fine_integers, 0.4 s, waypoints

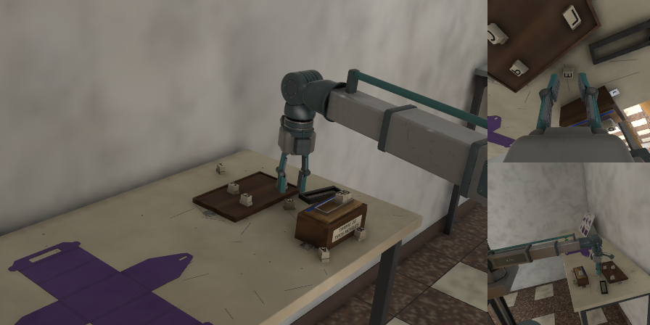R 790 -123 58, 0 0 -100, -57 -82 0, 34. Base. Camera 19 989 659, 59 -71 -38, -75 -66 8
78973,-12330,5804,29982,-9344,35,3368,0,0,0

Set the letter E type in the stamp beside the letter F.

79089,-12181,2589,30020,-9225,48,3368,-2,-3,-1
